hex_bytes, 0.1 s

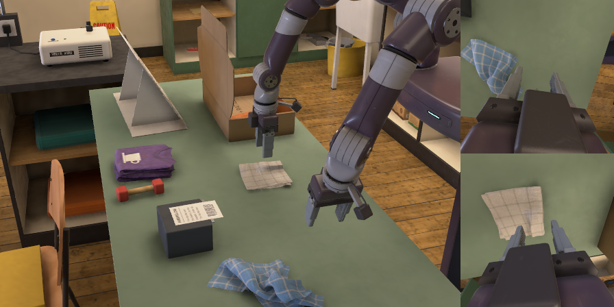R 91 742 1446, -1 100 5, -25 -6 97, 56. L 195 673 992, -9 93 36, 97 0 25, 59. Base. Camera 815, 0 47 89, 100 1 0

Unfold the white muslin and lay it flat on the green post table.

8218168408407FC81B6828008008008008008005F5800800800
